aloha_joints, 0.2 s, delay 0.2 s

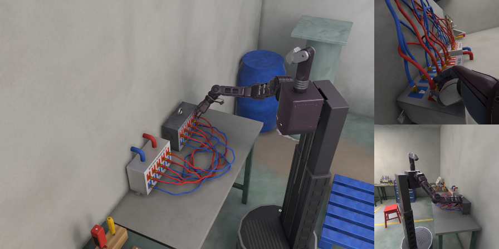R joints 5 49 8 66 90 -56 -110, 464 -471 115, 48 -26 -84, 49 87 1, 9, tips 16 36 101, 24 56 106, 6 59 107, -9 36 47, -19 35 42. Torso joints 815. Base. Camera 683 1366 1508, -6 -78 -62, -99 10 -3
[0.087, 0.858, 0.135, 1.154, 1.564, -0.974, -1.915, 0.12, 0.016, 0.036, 0.101, 0.024, 0.056, 0.106, 0.006, 0.059, 0.107, -0.009, 0.036, 0.047, -0.019, 0.035, 0.042, 0.815, 0.000, 0.000, 0.000]

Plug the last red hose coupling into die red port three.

[-0.002, 0.862, 0.168, 1.274, 1.529, -0.910, -1.827, 0.18, 0.016, 0.032, 0.102, 0.025, 0.060, 0.106, 0.006, 0.062, 0.107, -0.009, 0.036, 0.046, -0.018, 0.035, 0.042, 0.815, 0.001, -0.001, -0.001]
